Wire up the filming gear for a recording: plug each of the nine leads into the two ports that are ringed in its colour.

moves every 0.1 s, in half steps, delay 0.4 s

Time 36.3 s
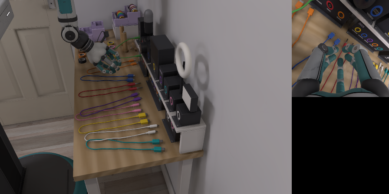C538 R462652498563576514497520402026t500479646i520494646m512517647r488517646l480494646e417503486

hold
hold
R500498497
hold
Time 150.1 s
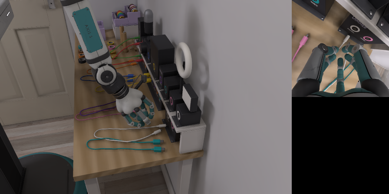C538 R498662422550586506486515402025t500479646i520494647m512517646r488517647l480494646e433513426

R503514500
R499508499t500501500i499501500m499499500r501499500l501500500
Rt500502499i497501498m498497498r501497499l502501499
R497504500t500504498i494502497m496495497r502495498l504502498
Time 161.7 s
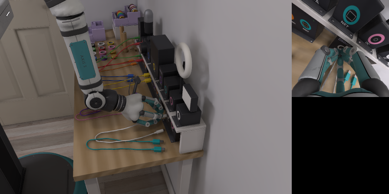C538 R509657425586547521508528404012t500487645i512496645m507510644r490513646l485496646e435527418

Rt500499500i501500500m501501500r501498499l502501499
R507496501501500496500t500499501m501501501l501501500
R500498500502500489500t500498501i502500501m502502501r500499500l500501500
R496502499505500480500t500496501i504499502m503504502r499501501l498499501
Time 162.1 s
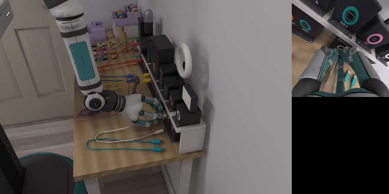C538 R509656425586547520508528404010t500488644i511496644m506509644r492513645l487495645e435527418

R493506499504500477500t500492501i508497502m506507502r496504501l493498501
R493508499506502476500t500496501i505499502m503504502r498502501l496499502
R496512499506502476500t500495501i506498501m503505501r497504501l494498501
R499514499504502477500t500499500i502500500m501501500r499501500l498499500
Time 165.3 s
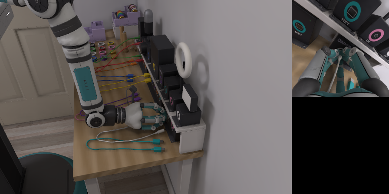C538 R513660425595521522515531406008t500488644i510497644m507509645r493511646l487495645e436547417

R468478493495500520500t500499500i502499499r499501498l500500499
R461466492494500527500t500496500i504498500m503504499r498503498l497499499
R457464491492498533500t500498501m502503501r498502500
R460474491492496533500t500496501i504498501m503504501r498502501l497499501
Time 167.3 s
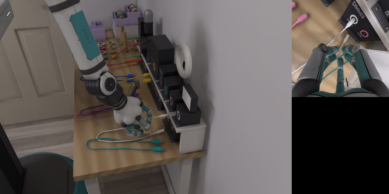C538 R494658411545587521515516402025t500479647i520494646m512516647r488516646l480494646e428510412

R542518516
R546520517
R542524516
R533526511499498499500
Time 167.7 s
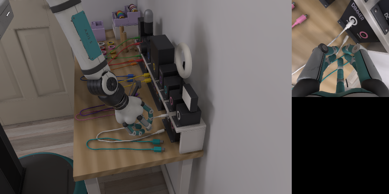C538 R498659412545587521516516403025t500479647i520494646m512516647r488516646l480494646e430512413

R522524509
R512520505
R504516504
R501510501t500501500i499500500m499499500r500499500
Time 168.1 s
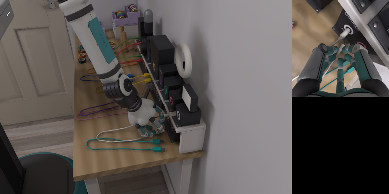C538 R507665415545587521517515403025t500479647i520494646m512516647r488516646l480494646e433521416

R499506499t500502499i498501499m498497498r501498499l502500499
R497506500t500504498i494502497m496494497r503496498l505502498
R497506500t500504498i493502497m496494497r503495498l505503498
R496504499t500502499i496501498m498497498r502497499l503502499
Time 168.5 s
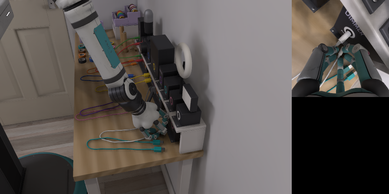C538 R509668416545587522517515403024t500480646i520494646m512516647r489516646l481494646e434524416

R496504499t500502500i497501499m498498499r501498499l502501499
R496504499r501498499
R494504500t500501500
R494504500t500501500i498500500m499498500l501502500
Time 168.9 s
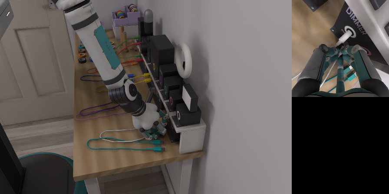C538 R509669416545587522517515403013t500484644i514496644m508511644r492512644l486495644e434525416

Rr500498500
Rl501502500
Rt500501499r501497499l502502499
Ri497501499m498498499
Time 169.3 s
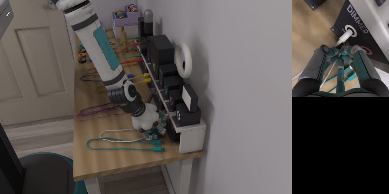C538 R508670416545586522517515403011t500486644i513496643m508510644r493511643l487494643e434525416

Rt500501500
R494504500
R494502500501500499500
R494500500503500494500t500501500r501497499
R493500499504500493500
R494498500504500493500
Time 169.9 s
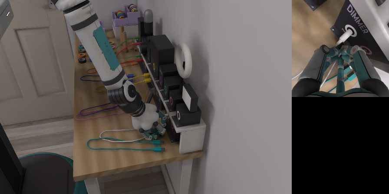C538 R508670416546586522517515403009t500487644i513496644m507509644r493511644l488494644e434525416

R496496499504500493500t500501499r501497499l502503499
R496494499504500493500t500501500l501502500
R496494499503500494500t500499501i501500501m500501501r499499501l500501501
R497492500503500494500r499499500
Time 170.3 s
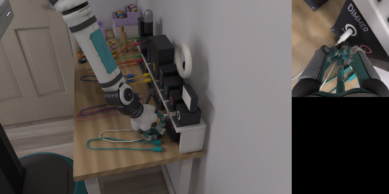C538 R508669415550584524518517403008t500487645i512496644m507509644r494511644l488494643e434526415

R499490499i500501500
R497488500500500497500t500501500i499501500m499499500r501498499
R499482501m499499499l501502499
R499476501
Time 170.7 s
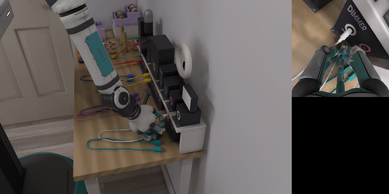C538 R508669415553581526519518404010t500486645i513495645m507510645r493511645l487494645e434525413

R497476500t500502499i498501499m498498499r502497499l503502499
R497486500t500502499i497501499m498498499r502496498l503502499
Rt500497501i502499502m502503502r498502501l498500502
R500496500t500498502r498502502l498501502
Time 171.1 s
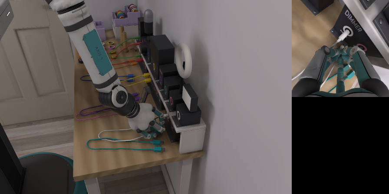C538 R508665415554580526519518404010t500487645i513496645m507509645r493511645l487495645e433522413

Rr498501502l498501502
R497498500r499500501
hold
Rl501500499
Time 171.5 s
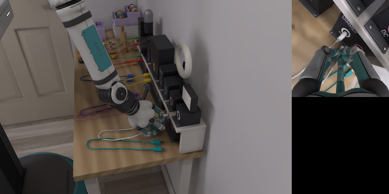C538 R508663415554580526519518404013t500485646i513495646m508511646r492512646l486495646e433521413

R490492499499500501500t500496499i503499500m502503500r498502499l497499499
R479484497499500504500t500494499i506498500m504505500r497504499l495498499
R468476493497498506500
R459472492496498507500t500497500m502503500
R453472487496500507500
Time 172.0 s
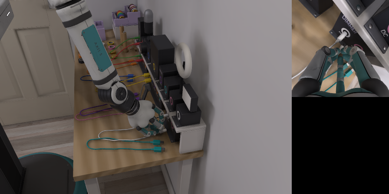C538 R507663415554580526519518403014t500485647i514495647m509512647r491513647l486496647e432520413

R451474483496498510500
R466488481498498509500
R489506479497500506500
R501512484497500506500
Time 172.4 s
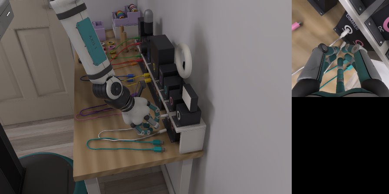C538 R500658413550583524519517403025t500479646i520493646m512517646r488516646l481494646e429512412

hold
hold
hold
hold
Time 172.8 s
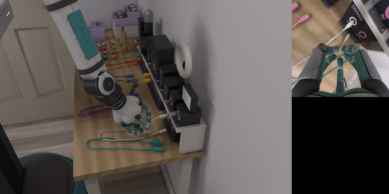C538 R494658409545586523519516403025t500479646i520493647m512517646r488516646l480494646e428510410

R489494501501512496500
R480488498502526491500
R476486497501532490500
R476488494501532490500
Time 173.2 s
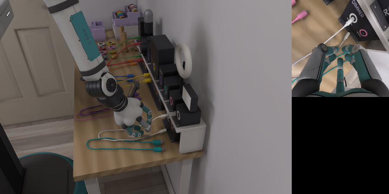C538 R495658409544587522518516403025t500479646i520493647m512517646r488516646l480494646e428510410

R480494490501532490500
R485502487502532491500
R495510485502532491500
R504514487501530490500
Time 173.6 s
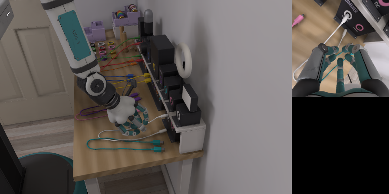C538 R490655408554583513498516401025t500479646i520493647m512517646r488516646l480494646e427507411

R503508494500518494500
hold
hold
hold
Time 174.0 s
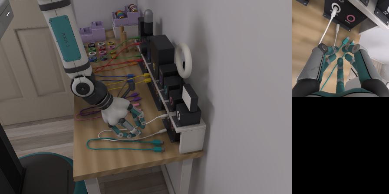C538 R490657404561579500476519405025t500479646i520493647m512517646r488516646l480494646e428509413

hold
R515502498500504506500t500496500i504499500m502503500r498504500l496499500
R534504495501506511500t500492500i507498500m504506500r495507500l493497500
R547506496502508515500t500492500i508498500m505507500r495507500l492497500
R551506495502508518500
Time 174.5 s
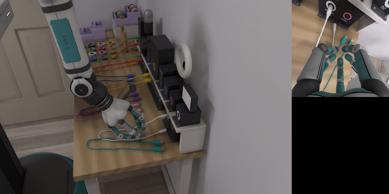C538 R490657404562579499474519405025t500479646i520493647m512517646r488516646l480494646e428509413

R542506495501508514500i503499500
R530506497501506511500
R525506499502504510500
R525506499500504508500
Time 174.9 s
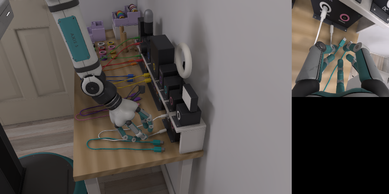C538 R497659403554584497468517407040t500471646i527491646m516522646r484523646l474491646e430511416

R525512496499504507500
R527520497
R524524497
R516522501
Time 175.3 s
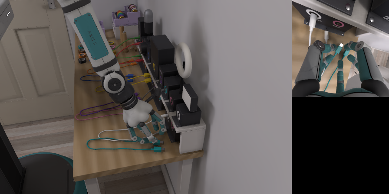C538 R505661402546589495462515409043t500470646i528491646m518524646r483524646l472491646e432515418

R507516501
R503510500r499501501
R497506500t500503500i497501500m498498500r501498500l502501500
R494506500t500504500i496501500m497496500r502497501l503501501
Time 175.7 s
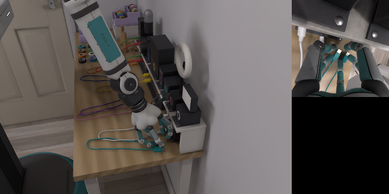C538 R510665402544590494461513409042t500470646i528491646m518524646r484523645l472491646e434520419

R494506500t500507500i493502500m496494500r503495501l505503501
Rt500504500i495501500m497496500r501497501l502502501
R496504499t500504500i495502500m497496500r498501501l498501501
Rt500501500i499501499m499499499r499499500l499502500
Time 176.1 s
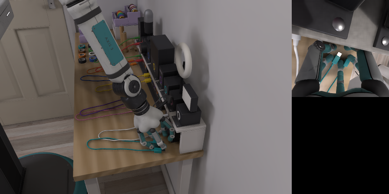C538 R511668402544590494461513409040t500472646i527491647m517523646r485522645l474491645e435523419

Rt500503498i495502497m497496497r501495498l503503498
Rt500505497i492503495m495493495r504492496l508505496
Rt500506497i491503496m494492496r505490496l509505496
Ri493502497
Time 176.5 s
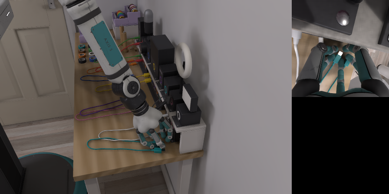C538 R510669402544590494461513409029t500478646i521493647m513518647r488519646l479491645e435523419

Ri497501499m498497499r501492497
Rm499499499
hold
R499494501
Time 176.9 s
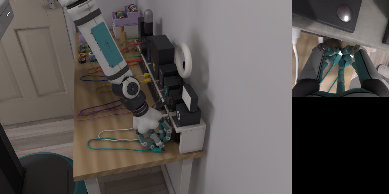C538 R510669402543590495461513409018t500482644i514496643m509512642r492517644l483491644e435524419

R499490501
R496486502
R496484502
R497480500
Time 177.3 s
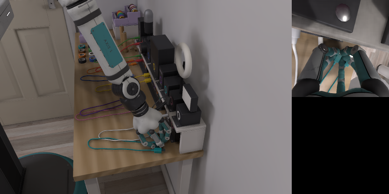C538 R510669402544590495461513409015t500484643i512496642m508511642r493516644l484490644e435523419

R497482500
hold
hold
hold
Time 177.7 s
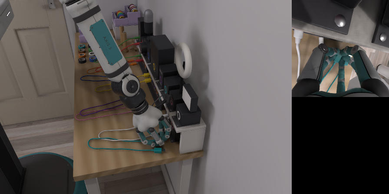C538 R510666402544590494461513409015t500484643i512496642m508511642r493516644l484490644e434521419

hold
R493486505500496500500
R486472509500492500500
R482460516500490500500
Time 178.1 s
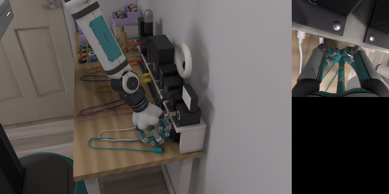C538 R510665402544590494461513409015t500484643i512496642m508511642r493516644l484490644e434520419

R477458525500488500500
R474462541500486500500
R472468555500484500500
R472480567500482500500
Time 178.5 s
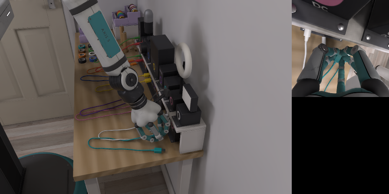C538 R508660404544590496465513407015t500484643i512496642m508511642r493516644l484490644e432514419

R473490575500480500500
R472498579501480501500
R474502579501480501500l505507497
R481514575500480500500
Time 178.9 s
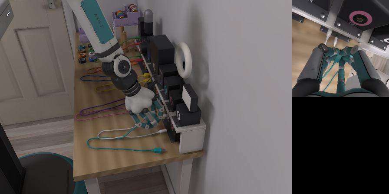C538 R503653415544590502477513404015t500484643i512496642m508511642r493516644l484490644e430506424

R488526567501482499500
R496540553501484499500
R503544535500486500500
R505542524500488500500
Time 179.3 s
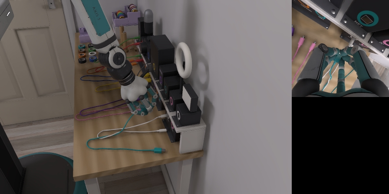C538 R498654433543590508492513401015t500484643i512496642m508511642r493516644l484490644e431504432

R506536514500490500500
R506528508500492500500
R503520506501494499500m500499500r500495498l503505498
R500510503m500499500r500498499l501502499
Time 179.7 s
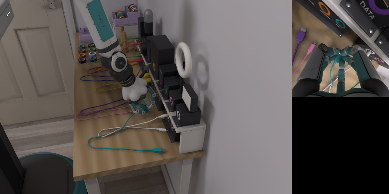C538 R499663442542590513503513401015t500484643i512496642m508511642r494516644l484490644e435512436

R500504500t500499500m500501500r499500500l499500500
Ri501500500m500501500r499500500
Rt500498500m501501500r499500500l499500500
Ri502499500m501501500r499501500l499500500
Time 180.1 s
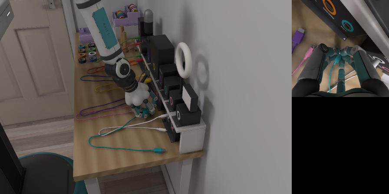C538 R500668443542590515507513401016t500484643i512496642m508511642r494517644l484490644e436517436

Rt500497500i504499500m502503500r497502500l497499500
Rt500493501i509497502m505507502r493506501l492499501
Rt500492503i511496504m506509503r491506502l489500502
Rt500493503i510497504m506508503r493504502l491501502
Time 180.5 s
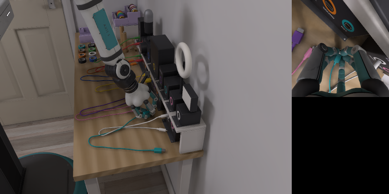C538 R500669443542590515507514401019t500482643i513496642m509512642r493518644l482489644e436518436

R496496499t500495502i507498503m504506503r494503502l493502502
R491488498i505498502r494503502l493502503
R489478498i503499501m502502501
R480466495t500499500r498501501l498500501
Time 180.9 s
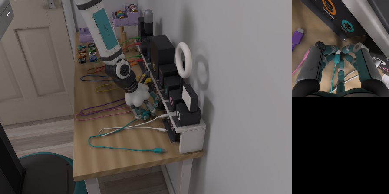C538 R500668443542590515507514401035t500474646i523493645m514520645r487522645l475489645e436518436

R473462494r501500500l502500499
R480476495r501499500
hold
Rl501500500
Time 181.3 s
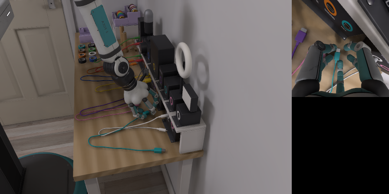C538 R498664443542590515507513401043t500471646i528491647m517523646r481525647l469491647e435513436

hold
R497496497t500501500i498500500m499499500r501498500l501500500
R491482492501502499500t500504500i495501500m497496500r503496500l504501500
R482468484500506497500t500504500r503496500l505501500
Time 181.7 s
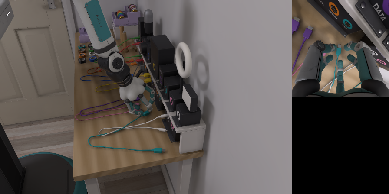C538 R495661442542590515507514401043t500471646i528491647m517524646r482524647l471491646e434510435

R475456474500510494500t500504500i495502500m497496500r504495500
R470450462501512493500t500504500i496502500m497496500l505501500
R476456438502514491500t500501500i499501500m499499500r501499499l501500500
R483466417502514491500t500504498i494502497m496495497r504495497l506502497
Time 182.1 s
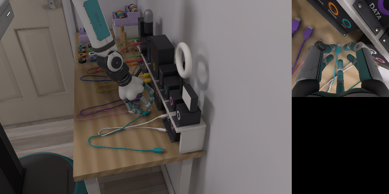C538 R494659441542589515506514401038t500473646i525491647m516522647r484522647l473491647e433508435

R491482406502516491500t500501500i499500500m499499500r501499500l501501500
R499494400502518489500i498500500m499499500r501499500l501501500
R502502399502518489500t500502499i496501498m497496498r502497498l504502498
R502508402501516490500t500507497i490504495m494491495r506492495l510503495
